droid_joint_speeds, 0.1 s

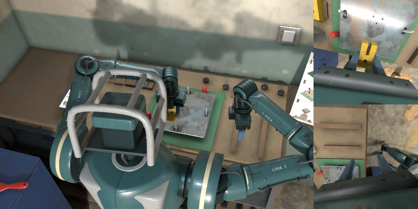R joints 95 67 -83 123 -81 99 133, 366 -267 222, -1 0 -100, -97 -25 0, 64. L joints 102 15 -108 92 -78 75 74, 447 15 142, -1 0 -100, 1 -100 0, 36. Torso joints 490. Base. Camera -429 -300 1280, 60 26 -76, 30 -95 -9

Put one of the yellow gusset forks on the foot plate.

[0.00, 0.01, 0.00, 0.01, 0.00, -0.01, -0.01, 0.41, -0.01, -0.14, -0.17, 0.00, 0.00, -0.19, 0.11, 1.00, 0.001, 0.000, 0.000, 0.00]
